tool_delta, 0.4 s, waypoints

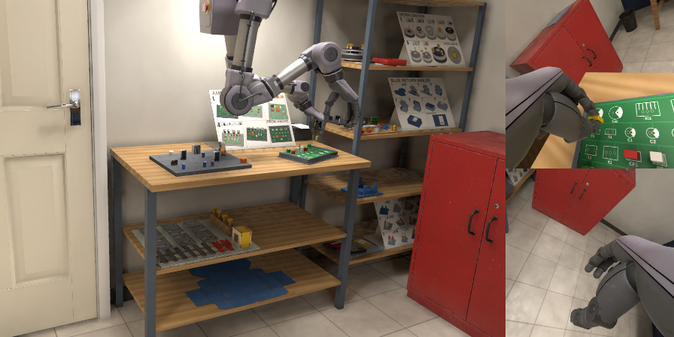R 294 281 1621, -19 98 -11, 95 21 25, 60, tips 15 9 125, 24 84 126, 5 84 125, -14 85 122, -36 84 110. L 327 470 2273, 5 100 -4, -98 6 19, 0, tips 15 -40 124, 21 -55 125, 5 -45 63, -12 -43 56, -28 -41 51. Base. Camera 564, 2 27 96, 100 -6 0

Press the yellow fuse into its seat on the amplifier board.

R501500500500500500501t500500500i500500500m500499500r500501500l500500500 L498498509502499502500t506480492i499519491m500500500r500500500l500500500 B500500500
